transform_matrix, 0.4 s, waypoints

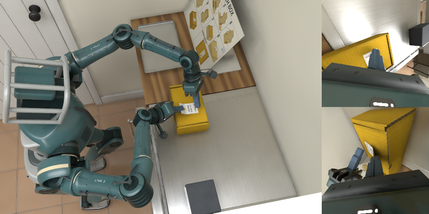R 521 -3 94, 78 33 -54, -57 2 -82, 0. L 596 -2 103, 9 -54 -84, -51 -75 42, 0. Base. Camera 373 -557 1262, 5 44 -89, 98 -18 -3
right matrix: 0.258 -0.571 0.779 0.521 -0.945 0.016 0.325 -0.003 -0.198 -0.821 -0.536 0.094; gripper: 0.000
left matrix: 0.855 -0.510 0.092 0.596 -0.389 -0.749 -0.537 -0.002 0.343 0.423 -0.838 0.103; gripper: 0.000
base: 0.000 0.000 0.000

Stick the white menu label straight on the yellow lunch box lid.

right matrix: 0.258 -0.572 0.779 0.521 -0.945 0.016 0.325 -0.003 -0.199 -0.820 -0.536 0.095
left matrix: 0.855 -0.511 0.093 0.596 -0.389 -0.748 -0.538 -0.005 0.344 0.423 -0.838 0.086
